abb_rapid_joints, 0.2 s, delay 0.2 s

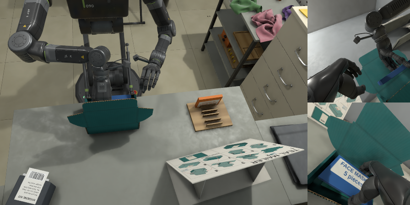R joints 82 16 -79 91 44 -89 75, 548 1 904, -3 0 -100, 100 -6 -3, 79, tips 15 -1 125, 21 92 125, 4 94 125, -12 94 122, -28 91 109. L joints 2 27 -13 118 34 2 -10, 508 159 946, 88 -35 -31, -27 17 -95, 30, tips 15 -24 124, 21 -69 125, 4 -70 125, -13 -70 122, -27 -71 110. Torso joints 255. Base. Camera 1074 31 1800, -49 16 -86, 16 98 9
T_ROB_R: MoveAbsJ [81.7,15.6,-79.2,91.5,43.5,-89.1,75.4], vmax, fine, tool0;
T_ROB_R: g_MoveTo 79.3;
T_ROB_R: Set_thumb [15.0,-1.1,125.4];
T_ROB_R: Set_index [21.3,92.4,125.2];
T_ROB_R: Set_middle [4.4,93.9,125.3];
T_ROB_R: Set_ring [-12.0,93.6,121.6];
T_ROB_R: Set_little [-27.6,90.8,108.7];
T_ROB_L: MoveAbsJ [2.0,27.3,-12.9,117.7,34.2,1.8,-10.4], vmax, fine, tool0;
T_ROB_L: g_MoveTo 30.2;
T_ROB_L: Set_thumb [15.2,-24.0,124.4];
T_ROB_L: Set_index [21.0,-68.7,125.0];
T_ROB_L: Set_middle [3.6,-69.6,125.1];
T_ROB_L: Set_ring [-12.8,-70.1,121.6];
T_ROB_L: Set_little [-27.2,-71.5,109.5];
Set_torso [255.5];
Set_base [0.0,0.0,0.0];

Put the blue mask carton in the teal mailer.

T_ROB_R: MoveAbsJ [76.9,15.8,-83.6,88.7,37.7,-80.9,75.9], vmax, fine, tool0;
T_ROB_R: g_MoveTo 64.9;
T_ROB_R: Set_thumb [15.3,18.6,126.9];
T_ROB_R: Set_index [20.9,77.7,125.4];
T_ROB_R: Set_middle [4.6,91.3,125.2];
T_ROB_R: Set_ring [-12.0,90.4,121.8];
T_ROB_R: Set_little [-28.1,92.1,108.1];
T_ROB_L: MoveAbsJ [12.4,46.0,-11.9,112.7,47.0,-12.5,2.5], vmax, fine, tool0;
T_ROB_L: Set_thumb [14.5,-23.7,124.5];
T_ROB_L: Set_index [20.5,-69.0,125.0];
T_ROB_L: Set_ring [-12.8,-70.7,121.5];
T_ROB_L: Set_little [-27.2,-71.6,109.5];
Set_torso [254.6];
Set_base [-0.1,0.0,0.0];
